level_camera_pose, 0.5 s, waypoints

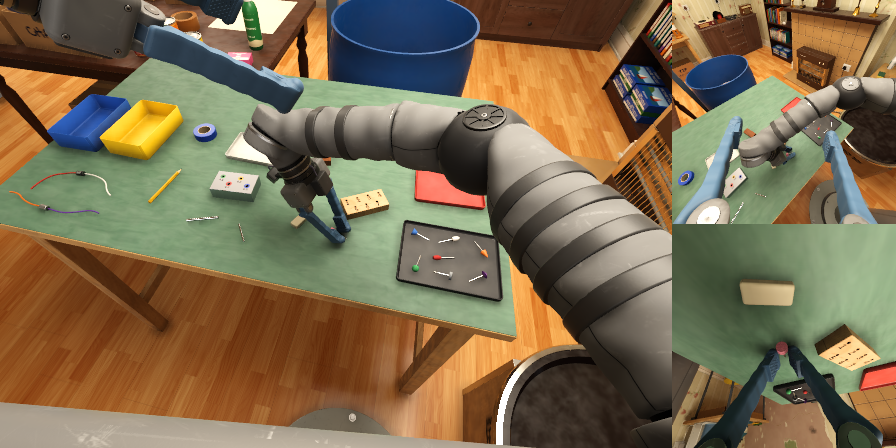R 8 561 398, 46 87 -21, 42 0 91, 14. L -80 151 331, 64 56 52, 49 22 -84, 124. Camera 578, 0 80 60, 100 0 0
R502640350546587479542500591014 L480538333564556552549522416124

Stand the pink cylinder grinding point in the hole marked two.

R502641350546587479542499591000
